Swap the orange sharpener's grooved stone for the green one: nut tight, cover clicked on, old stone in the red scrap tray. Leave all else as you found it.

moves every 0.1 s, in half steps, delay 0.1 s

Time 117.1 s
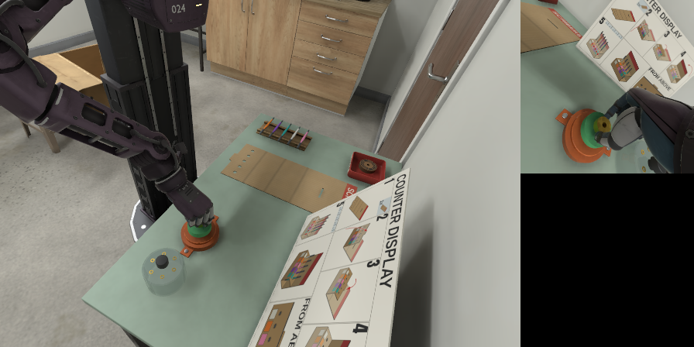C544 R473632345500600500583500444012t512521604i513554605m505537554r492534549l482534544e410540340

R500498504498620501500
R500498504498598501500t503515496r500501499l500501499e561534509
R502500508501576502500e587492498
R503500505500564500500e609458493
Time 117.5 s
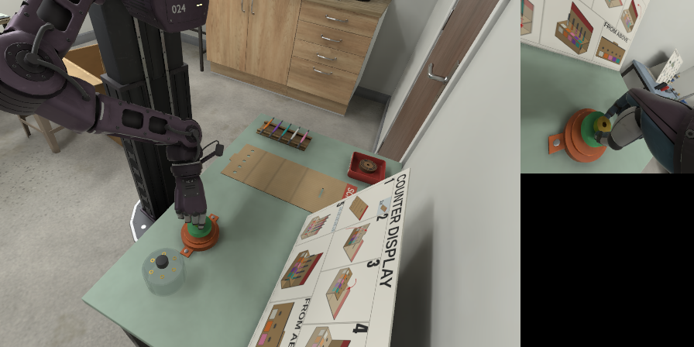C544 R473632345500600500528500404012t512521604i513555605m505538553r491534548l482534543e419549342

R502498504500564500500e612450498
R501498502499580503500e607458510
R501498502499598503500e592472517
R503498501498578501500
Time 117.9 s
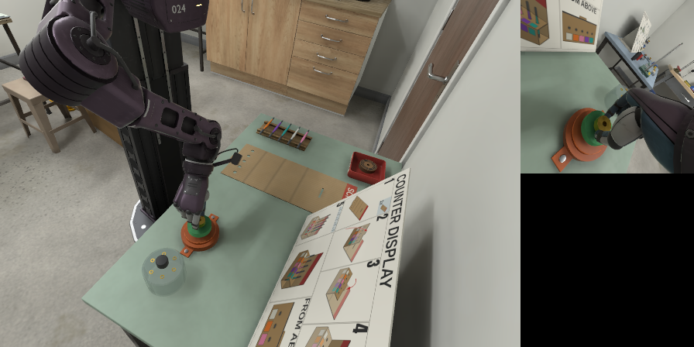C544 R473632345500600500476500403012t513523604i512556605m505538553r492535547l482535542e439541342

R503498501500538500500e526492507
R501498502
Rt502511497i502487496r500501499
Rt503510498i502489497
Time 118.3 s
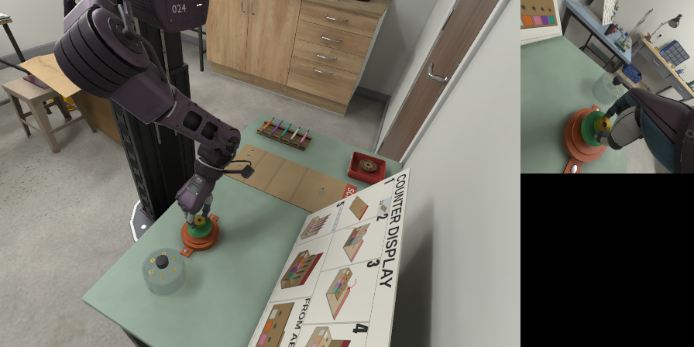C544 R473632345500600500444500417012t513522604i512556605m505538553r492535547l482535542e447539344

Rt501506499i501494499
R501498502500496500500t500501500i500499500r500499501
R501498502500472500500t500498500i500502500
R501498502500432500500t500496500i500504500
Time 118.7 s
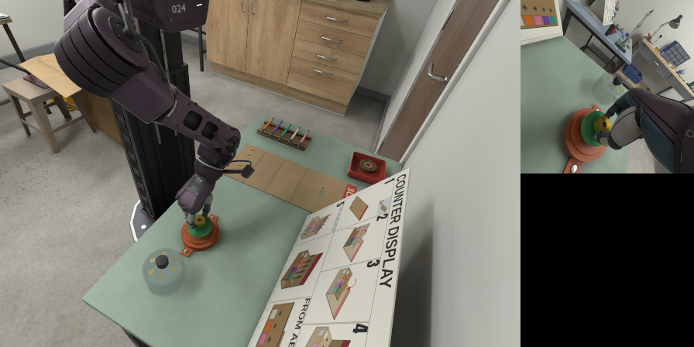C544 R473632345500600500446500416014t513521604i512557606m505538553r492535547l482535542e447539344

R499500503500398500500t500494500i500507500m500499502r500500502l500499501e443498482
R498500505500384500500t500494500m500499505r500500503l501498502e405510477
R498500505502382499500t500497500r500499503l500499504e373520481
R499498503501380497500i500501500m500500505r500499505l500499503e366514489
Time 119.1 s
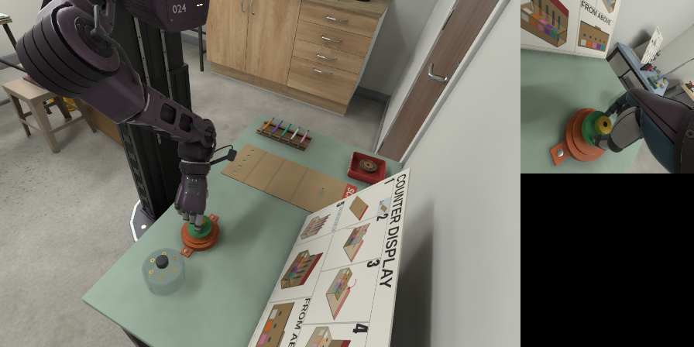C544 R473632346499600500509500400022t513515604i512563606m505537556r492535549l482534544e438539341

R498498501499378498500t500501500m500500505l500499505e361508498
R498498501499378498500r500500504e377500506
R499498498499378498500m500500503r500500502l501500503e407492508
R499498498501378497500r500500502
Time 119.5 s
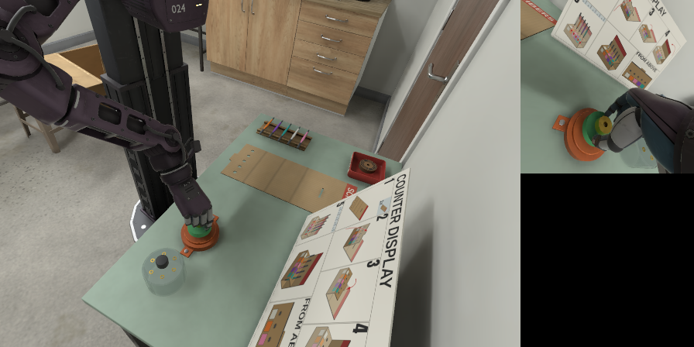C544 R473632346499600500579501438022t513516604i512564606m505537561r492534554l482533549e414541340

R500498500501380497500l500500501
R503498501501380497500
R503498501502382499500e546478489
R502498499502380499500
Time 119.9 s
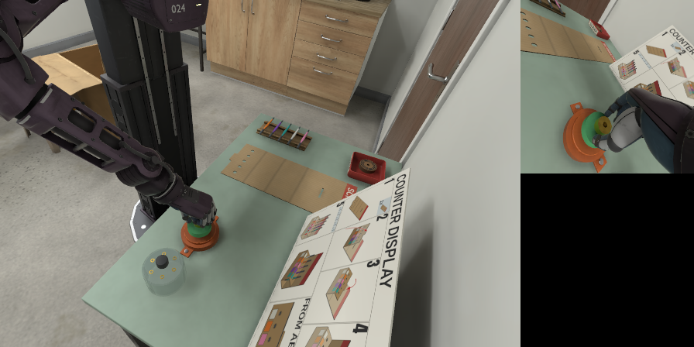C544 R473632346501600499599499515022t513516604i512564606m505537562r492534556l482533550e410536339

R498500501501380502500e546520501
R498500501501380502500
R498500501499380503500e567532508
R501498502499380503500
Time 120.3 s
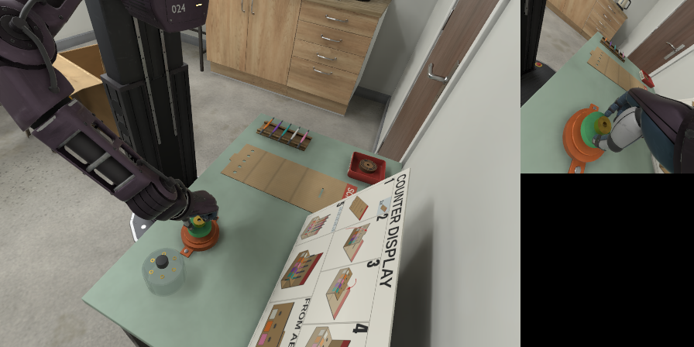C544 R473632345501600500557499582022t513516604i512564606m505537562r492534556l482533550e420538339

R501498502499382503500t500505500i500493500
R503498501501380502500
R503500501501394502500i500493499
R502498504500426500500t500504500i501493499
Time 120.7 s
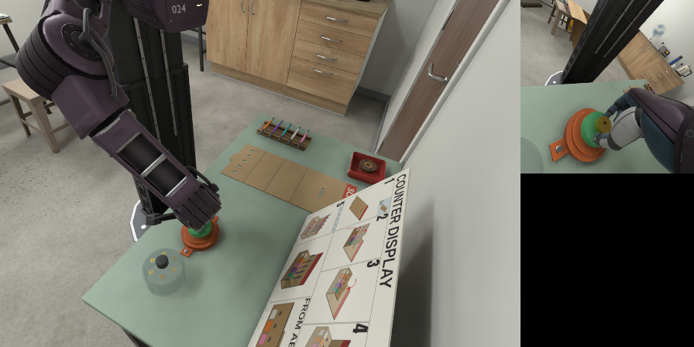C544 R473632345500600500480500598016t513520604i512558606m505537562r492534556l482533550e436542341

R501498502500464500500t500504500i500498500
R499498503500492500500t500499500
R499500503498526501500t500505499i501493498m500500499r500500499
R499500503498570501500t500510497i502486496m500500497r500500497l501500498
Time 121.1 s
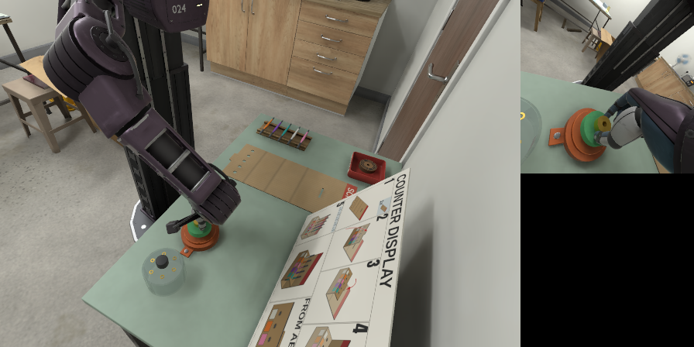C544 R473632345500600501459500591014t513520605i512558606m506537562r492534556l482533550e443542343

R499500503500606500500t501515496i503484495e432490481
R500498500500620500500i502486496m500500497
R500498500500624500500t503515496i502485496m500500497r500500498l501500498
R501498502500626500500t504514496r500500498
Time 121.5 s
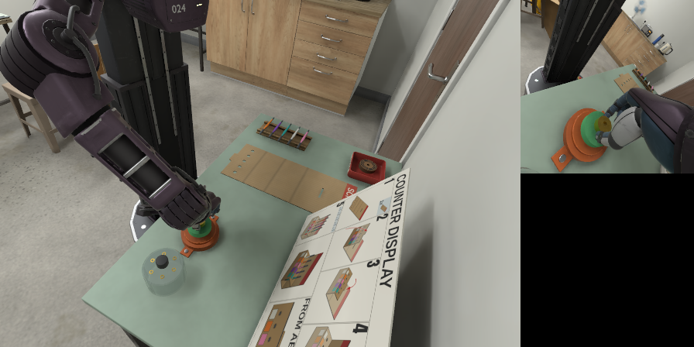C544 R473632345499600500526500597011t511522604i513556605m506537559r492534553l483533548e432541340

R501498502501624497500m500500497r500500498l500500498
R501498502499624498500r500500498l500500498
R501498502499624498500
R501498502501624497500m500500498r500500498l500500498
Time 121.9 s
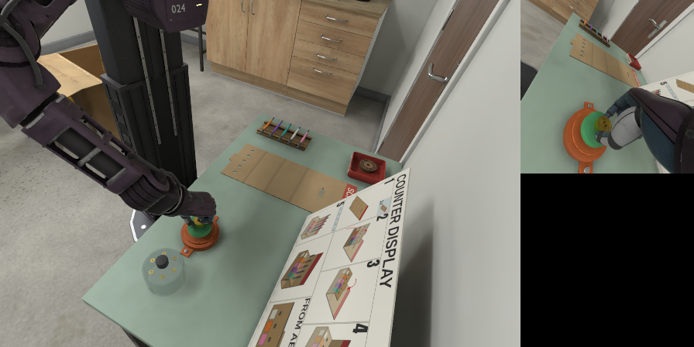C544 R473632345500600500588500547012t512522604i513555605m506537556r492534551l483533546e415537339

R501496502501626497500e479498502
R501498502500626500500e475524508
R499498503499624503500i501487496m500501498r500501498l500501499
R497498504501624502500
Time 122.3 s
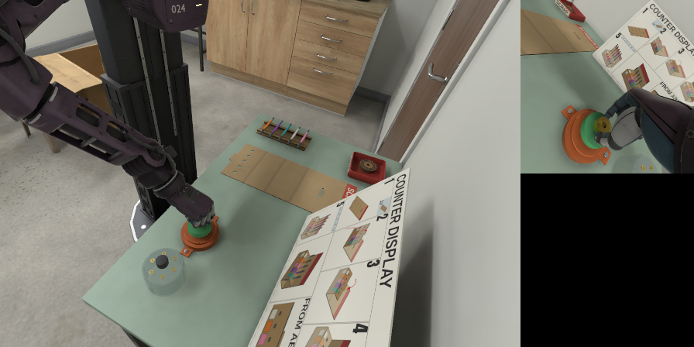C544 R473632345501600500594500465012t512521604i513554605m506537554r492534549l482533544e410536339

R499500503500622500500
R499500503500624500500e558546508
R500498504498612501500t504516496r499501499l500501499
R501500506499592503500e573520505
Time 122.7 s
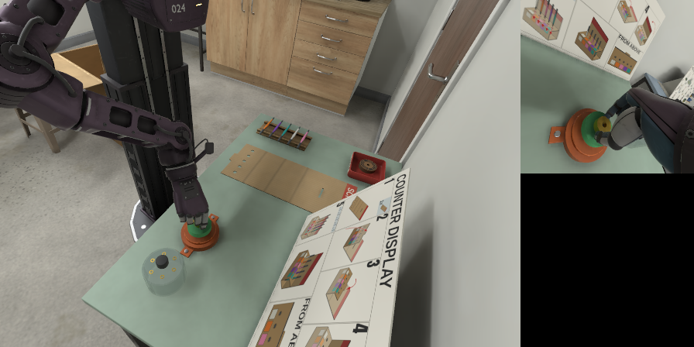C544 R473632345501600501538500408012t512521604i512555605m506538552r492535548l482534543e415546341

R501500506501574502500e596480498
R502498504500566500500e613454496
R501498502498576501500t503513497i503484495r500501500e617452504
R500498500499596503500e605466515
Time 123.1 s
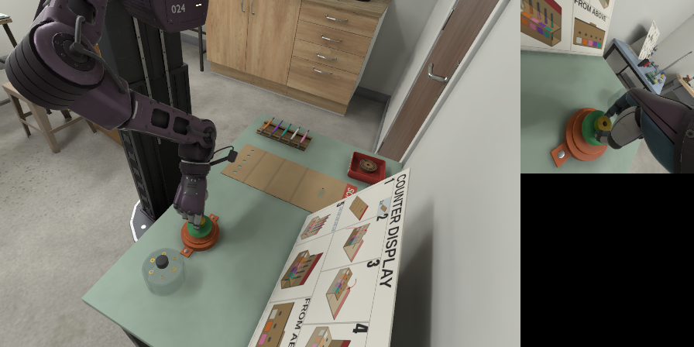C544 R473633346501600501489501401012t513523604i512556606m506538552r491535547l482535543e432544341

R501498502499590503500e576478517
R504498503499556503500
hold
R501498502
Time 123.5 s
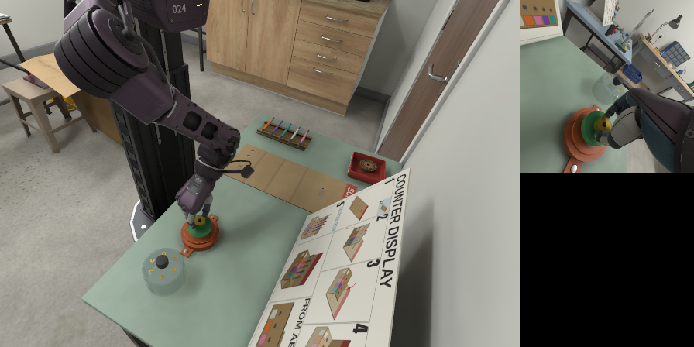C544 R473632345500600500444500417012t513522604i513555605m506538552r491536547l482535543e447540344

hold
Rt502511497i501489497
R501498502500496500500t501504499i500496499
R501498502500486500500t500499500i500501500
R501498502500448500500t500497500i500503500
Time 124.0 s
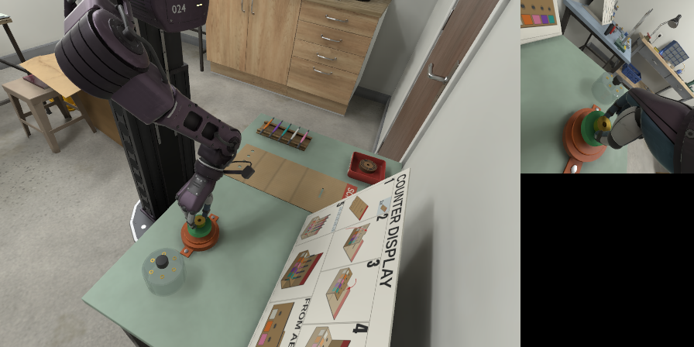C544 R473632345500600500445500417013t513522604i513556605m506538552r491536547l482535543e447540344

R501500502500410500500t500495500i500505500e460490485
R500500504502386499500t500494500i500507500m500499504r500499504l500500502e419504479
R498500505502380499500i500505500m500498506r500499503l500499503e385514479
R496498502499380498500t500498500i500502500m500499506r500498506l501498505e366514484
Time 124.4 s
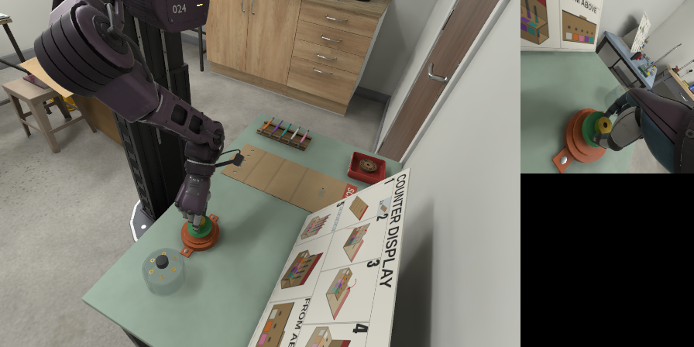C544 R473633345499600501492500400020t513517605i513561606m506538553r491536548l482535543e440539341

R498498501499380498500m500500505r500500503l500499503e364510494
R499500503499378498500m500500504r500501503e370502502
R498498501499378498500r500500502l500500501e394496508
R499498498501378497500m500500502r500500502l500500501
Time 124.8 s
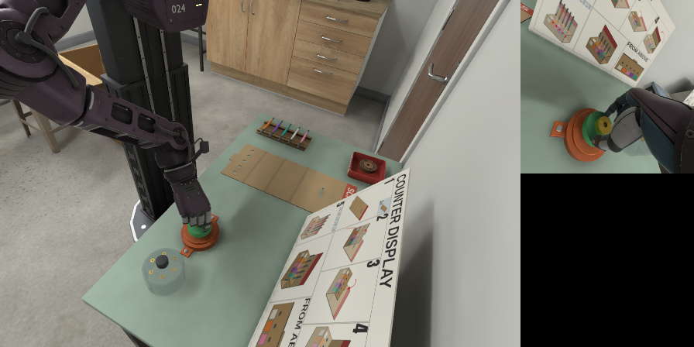C544 R473633346499600500567501426022t513515605i513563606m506536560r492535553l482533547e416541340

R499498498501378497500
R500498500501378497500r500499501l500500501
R501498502502380499500l501500501
R503498501502378499500l501500501e554490492
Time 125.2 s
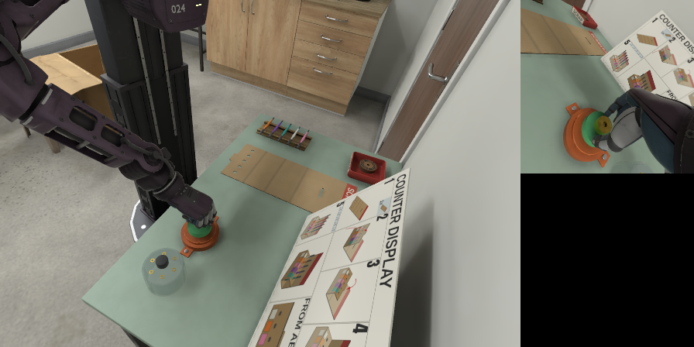C544 R473632346500600499600500498022t513515605i513563606m506536562r492535555l481533548e409536340

R502498499500378500500r500500501l501500501e551514498
R498500501499378503500l500500501e547532505
R497500499499380503500
R498500501499380503500
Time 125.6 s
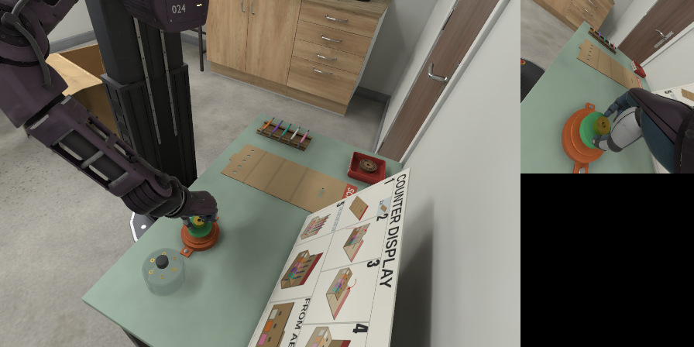C544 R473632346501600500569499572022t513515605i513563606m506536562r492534556l482533549e419537339

R501498502501380502500t500505500i500494500
R502498504501378502500
R504498503501384502500t500505500i500494500
R503498501501412502500t500505500i500494500
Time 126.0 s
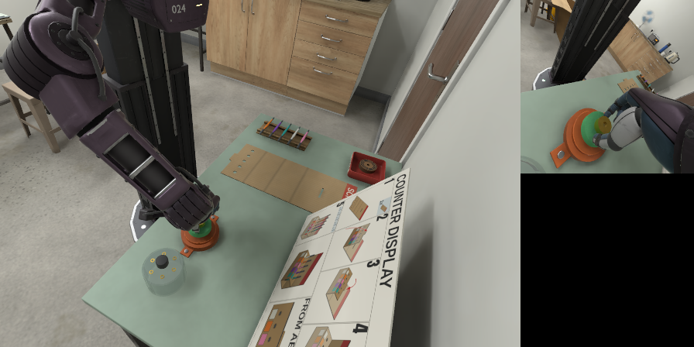C544 R473632345501600500495500600017t513518605i513559606m506536562r492534556l482533550e435542341

R501498502498448501500t500504500i500494500
R499500503498482501500t499500500i500497499
R499500503498508501500t500508498i502489497r500500499
R501500502500550500500t501517495i503481494m500500497r500500497l500500498
